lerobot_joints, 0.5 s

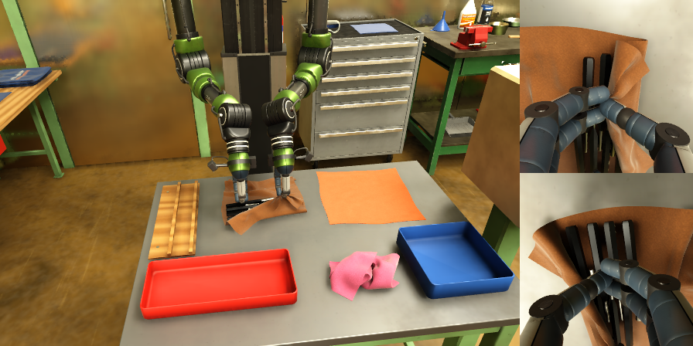R joints -28 3 85 -16 -51 -155, 506 -24 903, 0 0 -100, -99 -15 0, 0, tips 0 -3 145, 12 3 146, -12 3 147. L joints -22 -3 92 -24 -55 -142, 486 97 902, 0 0 -100, 99 15 0, 0, tips 0 2 141, 12 -6 144, -12 -7 145. Torso joints 806. Base. Camera 1395 76 1560, -84 -4 -54, -3 100 -4
{"right_j1.pos": -27.8, "right_j2.pos": 3.5, "right_j3.pos": 84.7, "right_j4.pos": -16.1, "right_j5.pos": -51.1, "right_j6.pos": -154.8, "right_grip.pos": 0, "right_thumb_x.pos": 0.0, "right_thumb_y.pos": -3.0, "right_thumb_z.pos": 144.6, "right_index_x.pos": 11.5, "right_index_y.pos": 3.2, "right_index_z.pos": 146.5, "right_middle_x.pos": -11.5, "right_middle_y.pos": 3.5, "right_middle_z.pos": 146.6, "left_j1.pos": -21.9, "left_j2.pos": -2.8, "left_j3.pos": 91.6, "left_j4.pos": -23.6, "left_j5.pos": -55.3, "left_j6.pos": -141.6, "left_grip.pos": 0, "left_thumb_x.pos": 0.0, "left_thumb_y.pos": 2.4, "left_thumb_z.pos": 140.6, "left_index_x.pos": 11.5, "left_index_y.pos": -5.8, "left_index_z.pos": 144.4, "left_middle_x.pos": -11.5, "left_middle_y.pos": -6.9, "left_middle_z.pos": 144.7, "t1.pos": 805.6, "forward.pos": 0.0, "left.pos": 0.0, "turn_left.pos": 0.0}

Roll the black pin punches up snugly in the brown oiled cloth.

{"right_j1.pos": -28.0, "right_j2.pos": 2.9, "right_j3.pos": 84.5, "right_j4.pos": -16.3, "right_j5.pos": -50.5, "right_j6.pos": -154.4, "right_grip.pos": 0, "right_thumb_x.pos": 0.0, "right_thumb_y.pos": -3.8, "right_thumb_z.pos": 144.3, "right_index_x.pos": 11.5, "right_index_y.pos": 3.9, "right_index_z.pos": 146.3, "right_middle_x.pos": -11.5, "right_middle_y.pos": 4.2, "right_middle_z.pos": 146.3, "left_j1.pos": -22.2, "left_j2.pos": -3.1, "left_j3.pos": 91.2, "left_j4.pos": -24.0, "left_j5.pos": -54.7, "left_j6.pos": -140.9, "left_grip.pos": 0, "left_thumb_x.pos": 0.0, "left_thumb_y.pos": -12.1, "left_thumb_z.pos": 132.4, "left_index_x.pos": 11.5, "left_index_y.pos": 8.0, "left_index_z.pos": 137.2, "left_middle_x.pos": -11.5, "left_middle_y.pos": 8.0, "left_middle_z.pos": 137.4, "t1.pos": 805.6, "forward.pos": -0.1, "left.pos": 0.2, "turn_left.pos": 0.0}
